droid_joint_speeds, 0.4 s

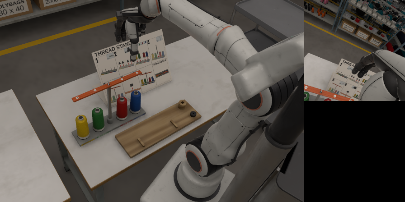R joints 22 -16 112 -16 56 -5, 518 -158 1233, 3 9 -100, 86 -50 -2, 104, tips 21 4 177, 33 129 178, 9 130 178, -14 57 94, -30 55 84. Torso joints 552. Base. Camera -15 523 1890, 34 -58 -74, -81 -58 8

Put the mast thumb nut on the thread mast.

[0.19, -0.16, 0.55, -0.29, -0.42, 0.72, 0.50, 0.000, 0.035, 0.000, 0.000, -0.038, 0.000, 0.000, -0.040, 0.000, 0.000, 0.000, 0.000, 0.000, 0.000, 0.000, 0.000, 0.000, 0.000, 0.000]
